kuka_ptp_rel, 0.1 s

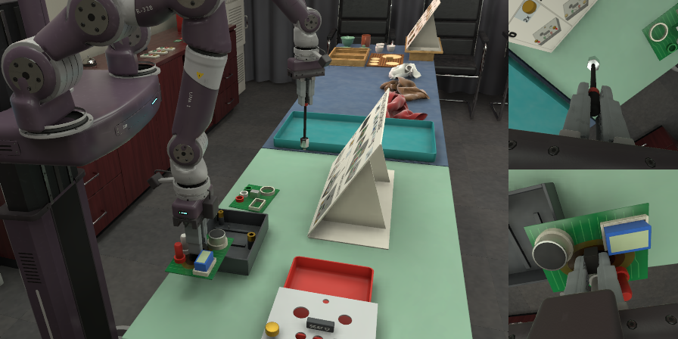R joints -1 55 9 131 -2 -16 11, 308 -180 900, -1 1 -100, -12 -99 -1, 15. L joints 21 38 23 75 0 43 95, 497 358 1037, 0 0 -100, -89 -45 0, 13. Torso joints 843. Base. Camera 558 -917 1451, -15 88 -45, 99 15 -3

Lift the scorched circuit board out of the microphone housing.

R: PTP_REL {A1 3.49, A2 1.18, A3 0.57, A4 -0.86, A5 0.07, A6 -0.89, A7 -3.55}
R: GRIP(0.0)
L: PTP_REL {A1 -0.01, A2 0.05, A3 -0.02, A4 -0.05, A5 -0.01, A6 0.03, A7 0.02}
L: GRIP(0.0)
